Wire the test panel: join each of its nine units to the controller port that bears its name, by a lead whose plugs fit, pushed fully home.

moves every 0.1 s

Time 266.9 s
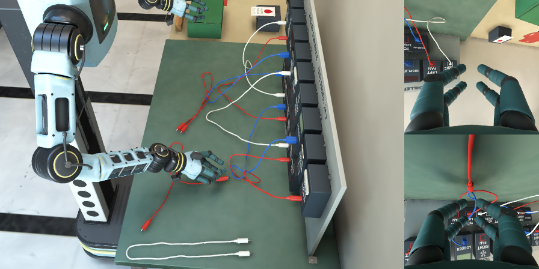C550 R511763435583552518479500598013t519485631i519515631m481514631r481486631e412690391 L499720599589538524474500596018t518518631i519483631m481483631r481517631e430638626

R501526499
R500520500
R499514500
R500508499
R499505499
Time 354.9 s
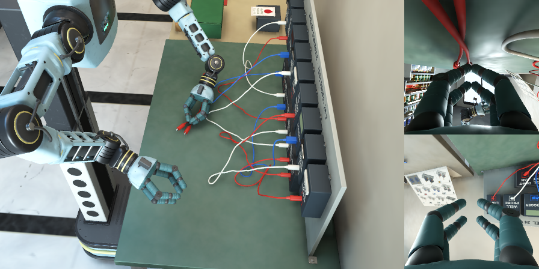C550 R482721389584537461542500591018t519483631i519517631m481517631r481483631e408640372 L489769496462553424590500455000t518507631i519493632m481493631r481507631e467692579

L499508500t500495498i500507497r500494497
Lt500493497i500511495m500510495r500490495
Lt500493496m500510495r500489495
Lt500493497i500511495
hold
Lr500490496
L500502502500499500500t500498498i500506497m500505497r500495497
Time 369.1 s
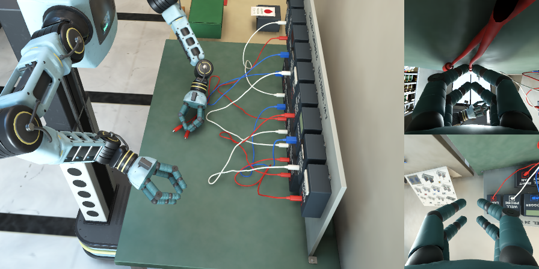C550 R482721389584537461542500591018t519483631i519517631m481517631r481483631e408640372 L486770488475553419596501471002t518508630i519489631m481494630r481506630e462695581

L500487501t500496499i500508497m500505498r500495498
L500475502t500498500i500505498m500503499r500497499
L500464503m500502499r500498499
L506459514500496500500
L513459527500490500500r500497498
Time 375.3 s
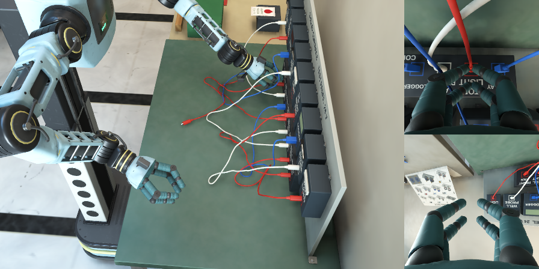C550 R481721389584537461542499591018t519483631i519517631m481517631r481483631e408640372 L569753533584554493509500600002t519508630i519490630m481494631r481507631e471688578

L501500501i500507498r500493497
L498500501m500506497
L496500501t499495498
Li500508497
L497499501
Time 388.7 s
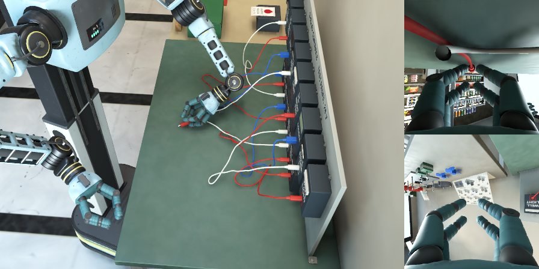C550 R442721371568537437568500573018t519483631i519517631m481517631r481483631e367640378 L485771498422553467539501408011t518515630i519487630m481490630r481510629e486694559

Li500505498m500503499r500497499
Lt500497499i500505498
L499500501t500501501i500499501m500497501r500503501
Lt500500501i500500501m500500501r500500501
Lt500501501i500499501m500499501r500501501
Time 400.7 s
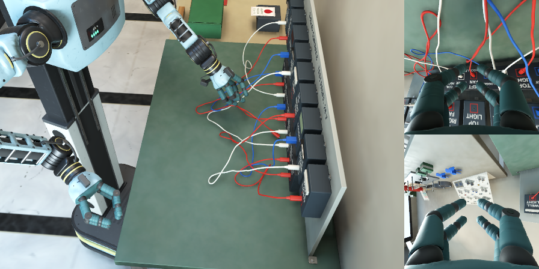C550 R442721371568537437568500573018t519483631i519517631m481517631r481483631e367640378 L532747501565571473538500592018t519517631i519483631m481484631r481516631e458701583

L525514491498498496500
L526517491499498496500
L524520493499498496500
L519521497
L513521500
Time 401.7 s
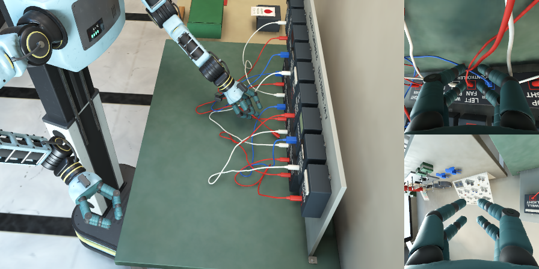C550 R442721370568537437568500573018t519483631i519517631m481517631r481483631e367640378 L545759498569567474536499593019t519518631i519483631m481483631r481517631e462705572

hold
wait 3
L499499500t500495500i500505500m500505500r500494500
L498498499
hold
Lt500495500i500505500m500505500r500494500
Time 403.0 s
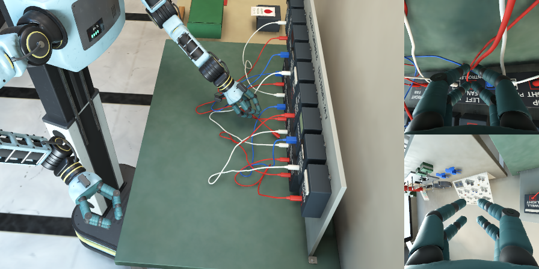C550 R442721370568537437568500573018t519483631i519517631m481517631r481483631e367640378 L545759497569567474536499593001t519508632i519490632m481492632r481506632e462705571

Lt500494500i500508499m500506500
Lt500493499i500504498m500507499
Lt500494497i500510496m500508496r500491496
Lt499489494i500519491m500516492r500483491
Lt499485492i500526487m500523488r500476487
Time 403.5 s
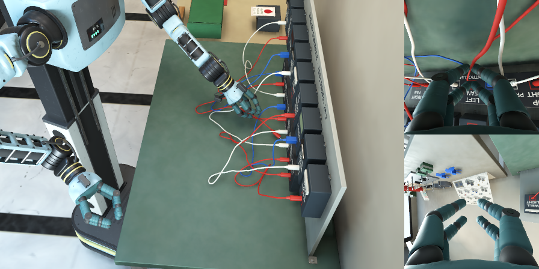C550 R442721370568537437568500573018t519483631i519517631m481517631r481483631e367640378 L545759497569567474536499593000t519506632i519490633m481493632r481505633e462705571

Lt499483492i500527486m500524487r500475486
Lm500523487r500476486
Lt500485492
L500495500499500499500
L500488499
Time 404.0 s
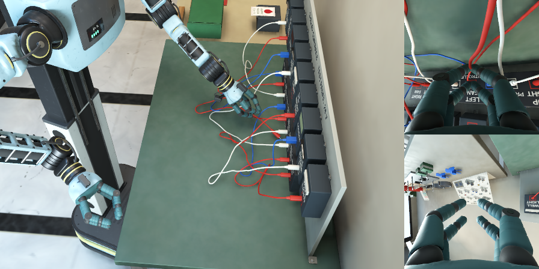C550 R442721370568537437568500573018t519483631i519517631m481517631r481483631e367640378 L545758497570567473536500593000t519505632i519492633m481494632r481504633e462705571

L499479498498500497500
L499470497498500496500
L498464496498500495500
L497460496498501494500
L496459496497502494500
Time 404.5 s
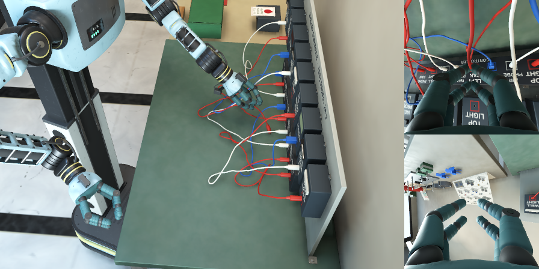C550 R442721370568537437568500573018t519483631i519517631m481517631r481483631e367640378 L544744495573561471537500593000t519505632i519492633m481494632r481504633e461704574

L495459497497503493500
L492461497497505494500
L488463496498506494500
L481468495498508495500
L473477494498510496500
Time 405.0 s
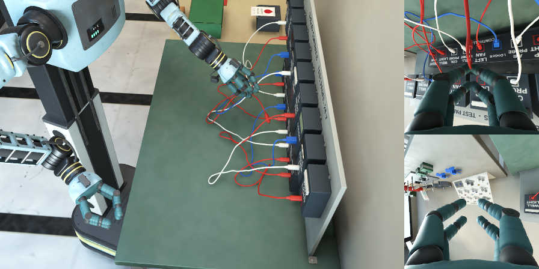C550 R442721370568537437568500573018t519483631i519517631m481517631r481483631e367640378 L539728493575554463544500590000t519505632i519492633m481494632r481504633e461701580

L470485494499511498500
L472492495499510499500
L480496497499507500500
hold
L496500500
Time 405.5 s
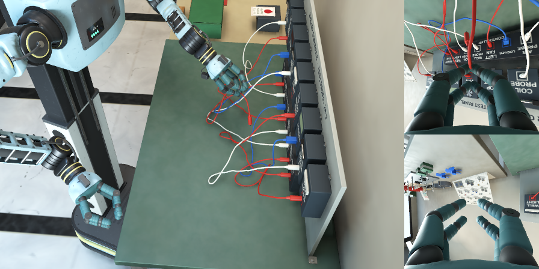C550 R442721370568537437568500573018t519483631i519517631m481517631r481483631e367640378 L530725491571553454554500584000t519505632i519492633m481494632r481504633e459698586

hold
hold
hold
L499499501
hold
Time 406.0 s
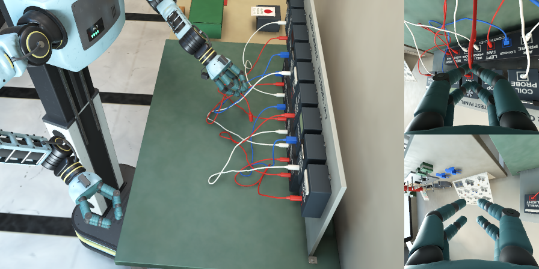C550 R442721370568537437568500573018t519483631i519517631m481517631r481483631e367640378 L530725491571553454554501584000t519505632i519492633m481494632r481504633e459698586

hold
L492499499500504500500
L484500496500508500500
L475500493500513500500
L469500492501516499500
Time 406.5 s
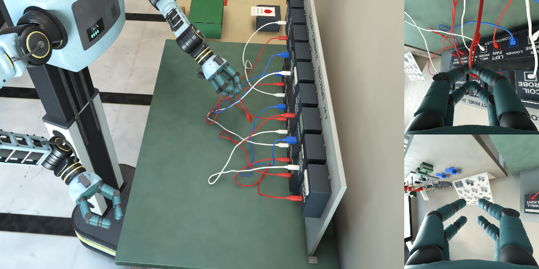C550 R442721370568537437568500573018t519483631i519517631m481517631r481483631e367640378 L524725489566553447563500578000t519505632i519492633m481494632r481504633e459697588

L464501491500519499500
L462503491500520500500
L462505490500521500500
L463507491500521500500
L463509492500522500500
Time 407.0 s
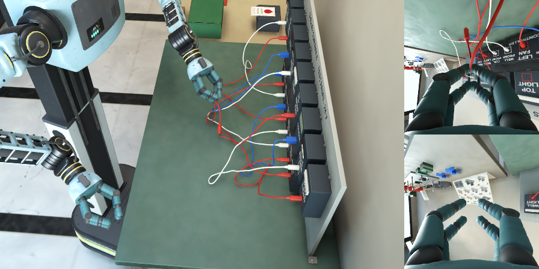C550 R442721370568537437568500573018t519483631i519517631m481517631r481483631e367640378 L507727484548553430583499556000t519505632i519492633m481494632r481504633e461690595

L463511493500522501500
L464514495500522501500
L466517496500522500500
L470522500500521500500
L474527504500520500500
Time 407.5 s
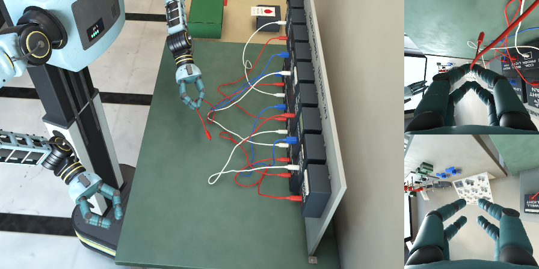C550 R442721371568537437568500573018t519483631i519517631m481517631r481483631e367640378 L492735481523553418596499527000t519505632i519492633m481494632r481504633e467683598

L480531509500517501500
L486534512500514501500
L490535516500510500500
L493535519500508500500
L494534522500506500500
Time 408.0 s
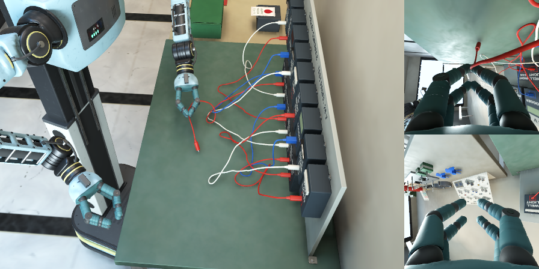C550 R442721370568537437568500573018t519483631i519517631m481517631r481483631e367640378 L487750487508553415600500509000t519505632i519492633m481494632r481504633e473680598

L495533524500505500500
L496531526
L496530527
L497528527501501500500
L497527527
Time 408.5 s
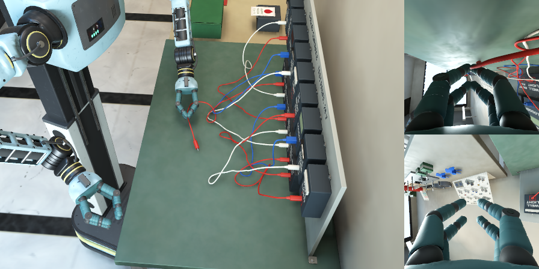C550 R442721371568537437568500573018t519483631i519517631m481517631r481483631e367640378 L485763498505553415600500505000t519505632i519492633m481494632r481504633e473680598

L498522522
L498517517
L498510510
L499505505
hold
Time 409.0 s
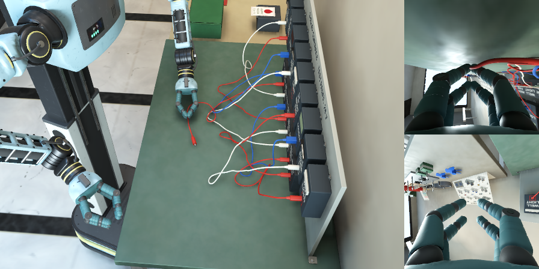C550 R442721371568537437568500573018t519483631i519517631m481517631r481483631e367640378 L485769504505553415600500505000t519505632i519492633m481494632r481504633e471681598

hold
hold
hold
hold
hold
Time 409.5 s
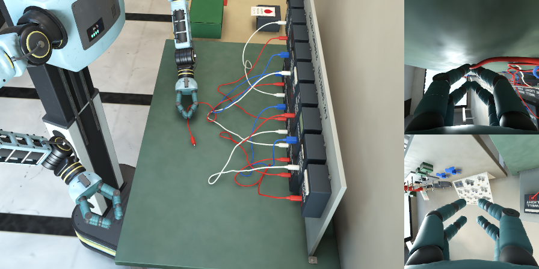C550 R442721371568537437568500573018t519483631i519517631m481517631r481483631e367640378 L485769504505553416600500505000t519505632i519492633m481494632r481504633e471681598

hold
hold
hold
hold
hold
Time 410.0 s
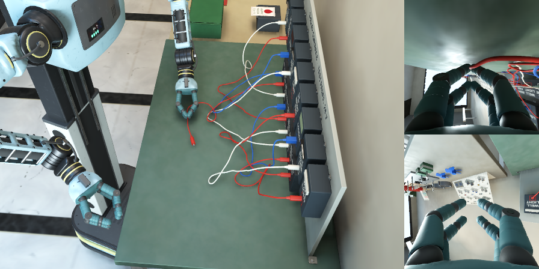C550 R442721371568537437568500573018t519483631i519517631m481517631r481483631e367640378 L485769504505553416600500505000t519505632i519492633m481494632r481504633e471681598

hold
hold
hold
hold
hold
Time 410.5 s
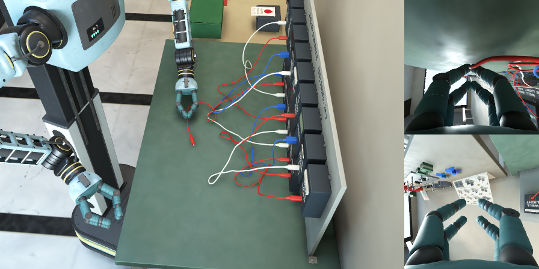C550 R442721371568537437568500573018t519483631i519517631m481517631r481483631e367640378 L485769504505553416600500505000t519505632i519492633m481494632r481504633e471681598

hold
hold
hold
hold
Li500524487
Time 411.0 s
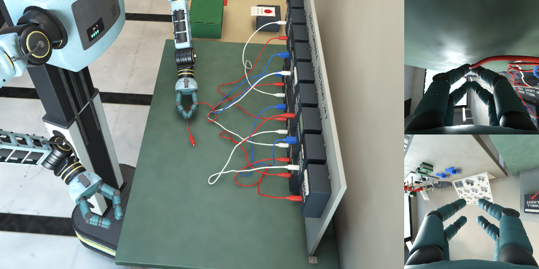C550 R442721371568537437568500573018t519483631i519517631m481517631r481483631e367640378 L485769504505553416600500505000t519505632i519492633m481494632r481504633e471681598

Lt500490494i500518490m500517490r500483490
Lt500500498i500505496m500504496r500497496
Lt500508499i500495498m500493498r500508498
Lt500509500i500493499m500492499r500510499
Lt500509500i500493499
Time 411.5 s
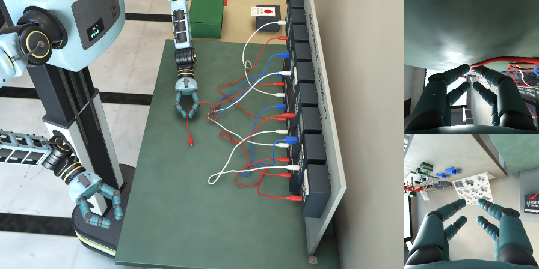C550 R442721371568537437568500573018t519483631i519517631m481517631r481483631e367640378 L485769504505553416600500505008t519512631i519488631m481489631r481511631e471681598

Lt500505500i500495500r500505500
Lt500501500i500498500
hold
Li500501500
hold
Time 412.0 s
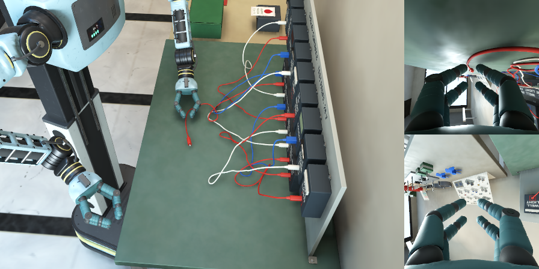C550 R442721371568537437568500573018t519483631i519517631m481517631r481483631e367640378 L485769504505553416600500505013t519515631i519485631m481486631r481514631e471681598

hold
hold
hold
L499499501
L499494500
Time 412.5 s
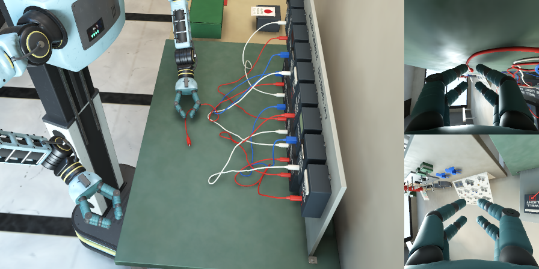C550 R442721371568537437568500573018t519483631i519517631m481517631r481483631e367640378 L485769504505553416600500505012t519515631i519486631m481486631r481514631e471681598

L500487498
L500479493500498500500
L501474486500497500500
L502474473499494500500
L504477463499491500500
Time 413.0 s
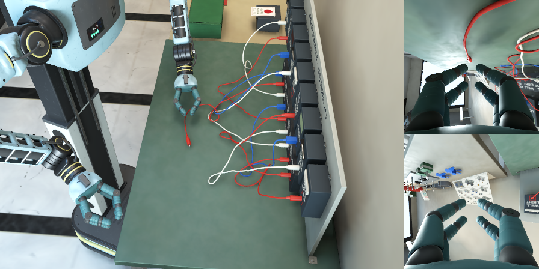C550 R442721371568537437569500573018t519483631i519517631m481517631r481483631e367640378 L486760497509553416599500510012t519515631i519486631m481486631r481514631e470679600

L505481460499489500500
L505485463500489500500
L504489471500491500500
L503492480500494500500
L502495488499496500500
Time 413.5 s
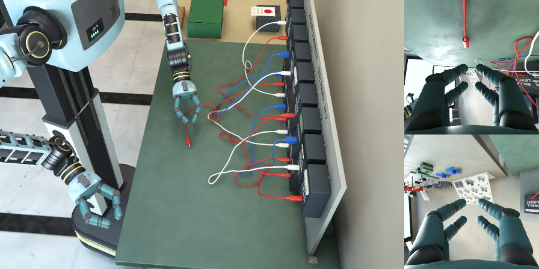C550 R442721370568537437568499573018t519483631i519517631m481517631r481483631e367640378 L488754483519553418597500523012t519515631i519486631m481486631r481514631e461690595

L501497494
hold
hold
hold
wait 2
L497509499500501499500
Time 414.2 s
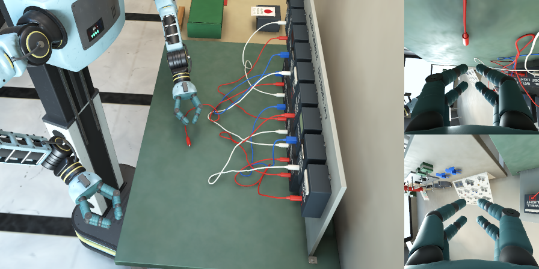C550 R442721370568537437568500573018t519483631i519517631m481517631r481483631e367640378 L488754482520553417597500524012t519515631i519486631m481486631r481514631e460691594

L495518497
L494526495501502499500
L493530495501503500500
L494529496
L496526497500502500500
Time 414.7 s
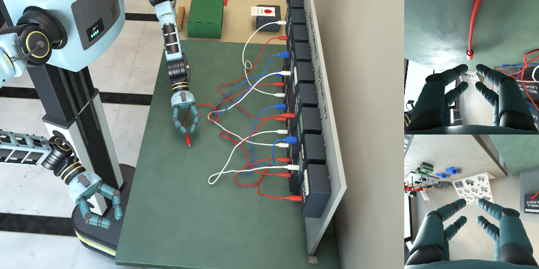C550 R442721370568537437568500573018t519483631i519517631m481517631r481483631e367640378 L486764480518553417598500521012t519515631i519486631m481486631r481514631e460696589

L498520498
L499514500
L499508500
L499504501
hold
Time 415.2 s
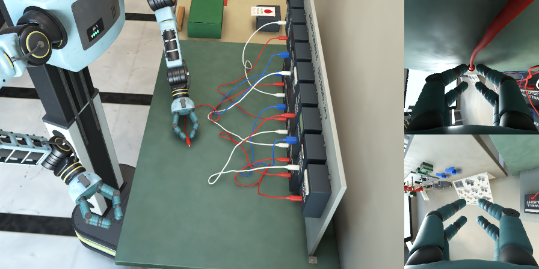C550 R442721370568537437568500573018t519483631i519517631m481517631r481483631e367640378 L485770479517553417598499520012t519515631i519486631m481486631r481514631e460698586

hold
L500501501
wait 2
Lt500495500i500504500m500505500r500495500
hold
L500502502r500495500
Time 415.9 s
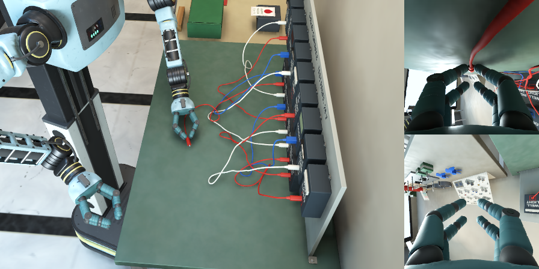C550 R442721370568537437568499573018t519483631i519517631m481517631r481483631e367640378 L485770479517553417598499520007t519511631i519487631m481489631r481511631e460698586

L500501502t500495500i500505500m500505500r500495500
Lt500495500i500505500m500505500r500495500
Lt500499500i500503500m500505500r500495500
Lt500498499i500504498m500502499r500498499
Lt500495498i500509496m500506497r500494497
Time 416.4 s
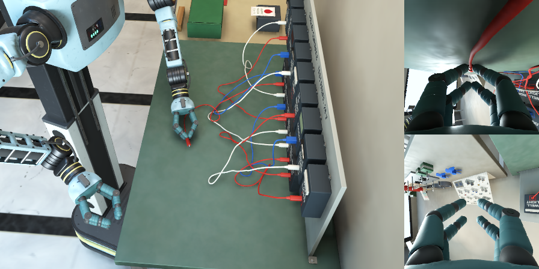C550 R442721370568537437568499573018t519483631i519517631m481517631r481483631e367640378 L485770479517553417598500520004t519508631i519488632m481493631r481507631e461698586

Lt500494497i500511495m500508495r500492495
Lt500493497i500511496m500508496r500491496
hold
hold
L500493501
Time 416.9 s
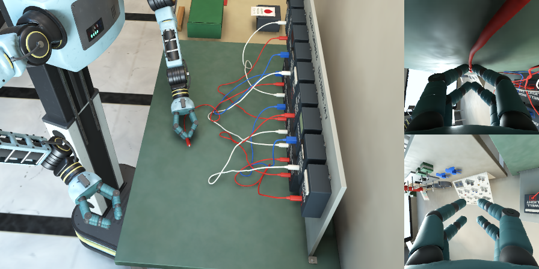C550 R442721370568537437568499573018t519483631i519517631m481517631r481483631e367640378 L485770479517553417598500520002t519507631i519489631m481494630r481506631e460698586

L500485501
L500472501t500495498i500509496m500506497r500494497
L502462501t500497499i500506498m500503499r500496499
L508451503500498500500
L517445504500496500500
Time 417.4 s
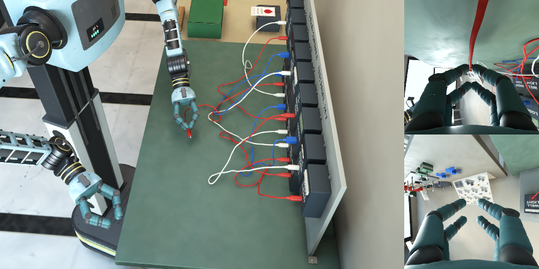C550 R442721370568537437568500573018t519483631i519517631m481517631r481483631e367640378 L487756480519554418598499522003t519508631i519489631m481493631r481506631e462693591

L529447506500491500500t500496498i500507497m500505498r500495497
L541452507499485500500t500495498i500508497m500506497r500494497
L550459508499479500500i500509497m500507497r500493497
L555464509499475499500t500494498i500510496m500508497r500493497
L554469509499472499500i500511496e477522485
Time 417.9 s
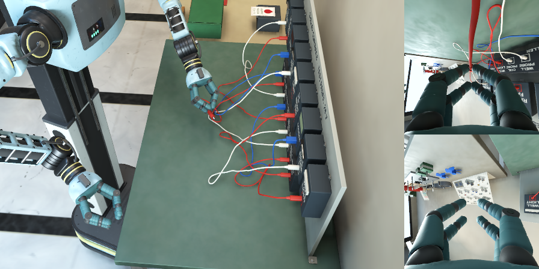C550 R442721371568537437568500573018t519483631i519517631m481517631r481483631e367640378 L507736483539554425589500546002t519508631i519489631m481493631r481506631e461690595

L551473509500469499500r500492496
L546477509500466500500t500494497m500508496
L542480509500465500500
L538482508500465500500
L536483507500465499500
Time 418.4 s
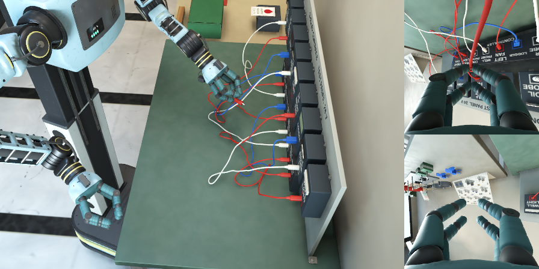C550 R442721370568537437569500573018t519483631i519517631m481517631r481483631e367640378 L527727487570554452557500582002t519508631i519489631m481494630r481505631e450704581

L536483506500465499500
L538484505500466499500
L543487504500468500500
L548490503500473500500
L547496501500481500500
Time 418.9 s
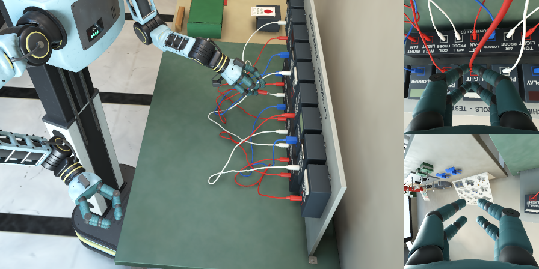C550 R442721370568537437569499573018t519483631i519517631m481517631r481483631e367640378 L546721489584553488514500599002t519508631i519489631m481494630r481505630e451711555

L543501499
L534503499
L524503499
L514502499
Lt500494498i500509496m500507497r500493497
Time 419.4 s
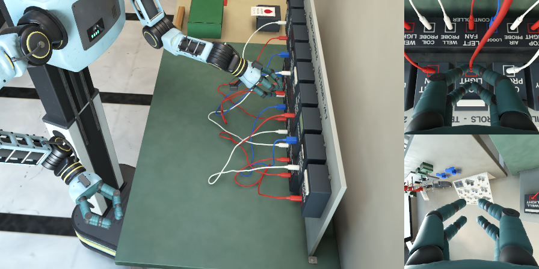C550 R442721370568537437569500573018t519483631i519517631m481517631r481483631e367640378 L559722488584553493508499600002t519508631i519489631m481494630r481505630e460709547

L502500500t500496499i500506498m500504499r500496499
hold
Lr500496498
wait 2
L502499502
L504498502
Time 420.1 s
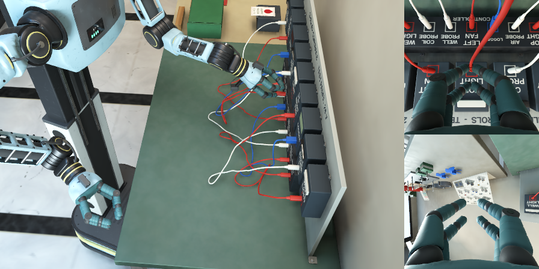C550 R442721370568537437568500573018t519483631i519517631m481517631r481483631e367640378 L559722488584553493509499600003t519508631i519489632m481493631r481506631e461709547

L506497502
L506497502
hold
hold
L500500502
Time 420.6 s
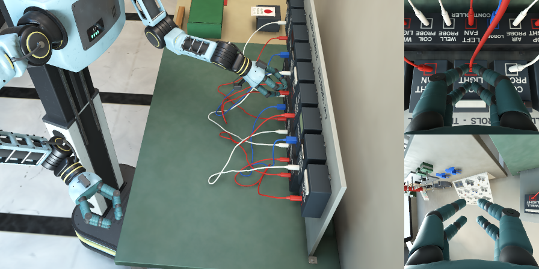C550 R442721370568537437568499573018t519483631i519517631m481517631r481483631e367640378 L562722489584553493509499600003t519508631i519489632m481493631r481506631e463708546

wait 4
L500500501
L502500501
L503500501
L503499501
L502499501
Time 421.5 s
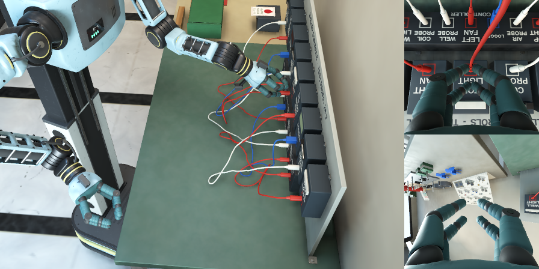C550 R442721370568537437568499573018t519483631i519517631m481517631r481483631e367640378 L563722489584553493509499600002t519508631i519489632m481493631r481506631e463708546

hold
hold
L500500502
L501500502
L504500501499498499500
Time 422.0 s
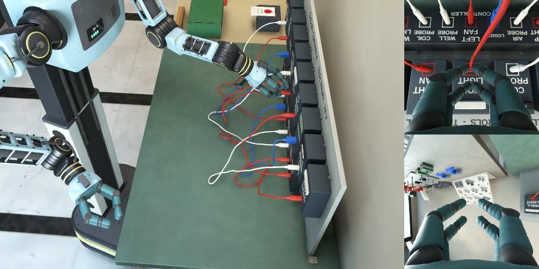C550 R442721370568537437568499573018t519483631i519517631m481517631r481483631e367640378 L563722489584553493509499600002t519508631i519489632m481493631r481506631e464708546

L508500500
L511500500
L513501501
L514502502
L513503502
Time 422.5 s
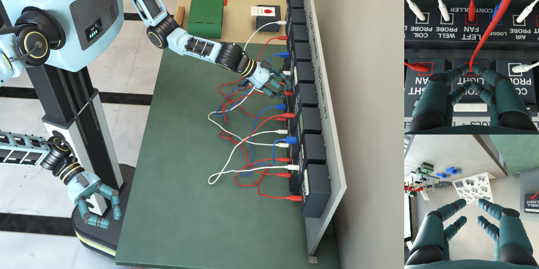C550 R441721370568537437568499573018t519483631i519517631m481517631r481483631e367640378 L565722488584553494507500600002t519508631i519489631m481493631r481506631e466707544

hold
hold
L511503501
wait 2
L506502502t499495498i500508497m500506497r500494497
L502502502m500507497r500493497
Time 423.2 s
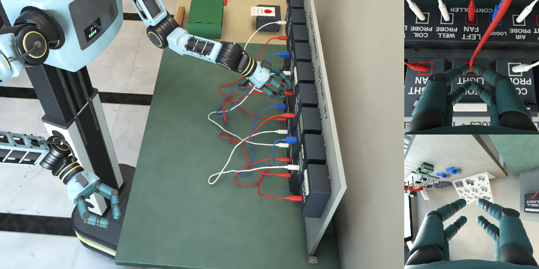C550 R441721371568537437568499573018t519483631i519517631m481517631r481483631e367640378 L565722488584553494507500600002t519507631i519489631m481494631r481506631e466707544

L499502502i500509497
L497502502
hold
L498501502
hold
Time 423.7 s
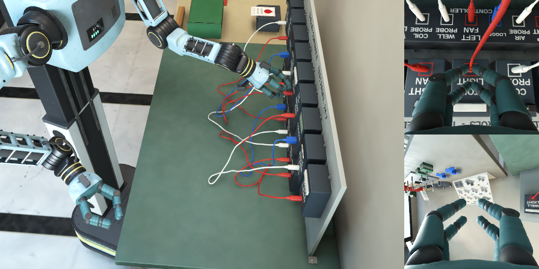C550 R442721370568537437568499573018t519483631i519517631m481517631r481483631e367640378 L565722488585553494507500600002t518508631i519489631m481494631r481506631e465707545

hold
Lt500496499i500507498m500505498r500495498
Li500506498m500504499r500496499
Lt500501499i500502498m500499499r500501499
Lt500509500i500494499m500490500r500510500
L499500501t500514500i500489500m500485500r500516500
Lt500514500i500488500m500485500
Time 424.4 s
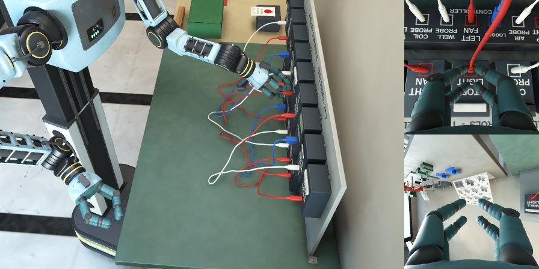C550 R442721370568537437568499573018t519483631i519517631m481517631r481483631e367640378 L565723488585553494507500600013t518515631i519485631m481487631r481513631e464708545

Lt500508500i500492500m500490500r500510500
Li500496500r500505500
hold
L498499502
L494495502
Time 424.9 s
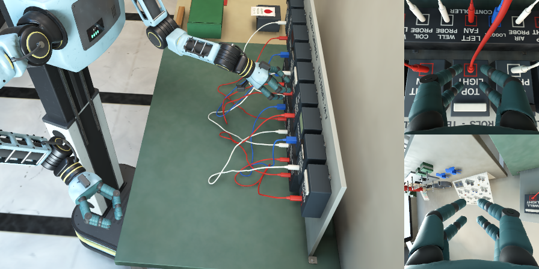C550 R442721370568537437568500573018t519483631i519517631m481517631r481483631e367640378 L564722488585553494507500600029t518523631i519477631m481477631r481523631e464708545

L487489503
L477481503500501501500
L466477504
L453476505
L443478506e466508509
